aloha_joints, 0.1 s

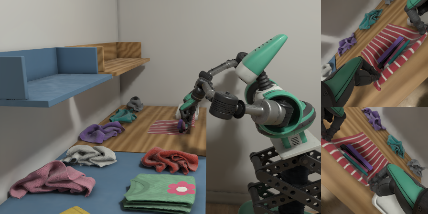R joints 2 126 33 127 99 -54 48, 517 -190 65, -13 -3 -99, 97 20 -14, 0, tips 15 38 125, 25 47 125, 5 48 126, -10 43 56, -22 42 51. L joints 129 37 -88 117 78 -84 70, 520 23 65, -14 3 -99, -97 20 14, 0, tips 16 -45 125, 25 -48 125, 6 -46 125, -10 -43 56, -22 -42 51. Torso joints 57. Base. Camera 437 1544 511, 15 -96 -23, -99 -15 0
[2.248, 0.640, -1.541, 2.042, 1.362, -1.458, 1.218, 0.00, 0.016, -0.045, 0.125, 0.025, -0.048, 0.125, 0.006, -0.046, 0.125, -0.010, -0.043, 0.056, -0.022, -0.042, 0.051, 0.042, 2.199, 0.570, 2.211, 1.721, -0.939, 0.836, 0.00, 0.015, 0.038, 0.125, 0.025, 0.047, 0.125, 0.005, 0.048, 0.126, -0.010, 0.043, 0.056, -0.022, 0.042, 0.051, 0.057, 0.000, 0.000, 0.000]

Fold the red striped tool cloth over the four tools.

[2.238, 0.591, -1.528, 1.905, 1.452, -1.492, 1.121, 0.00, 0.018, -0.068, 0.115, 0.020, -0.037, 0.120, 0.004, -0.037, 0.119, -0.010, -0.043, 0.055, -0.021, -0.041, 0.052, -0.040, 2.273, 0.628, 2.079, 1.861, -0.988, 0.728, 0.01, 0.018, 0.062, 0.115, 0.020, 0.037, 0.120, 0.005, 0.038, 0.120, -0.011, 0.042, 0.056, -0.021, 0.041, 0.052, 0.057, 0.000, 0.000, 0.000]
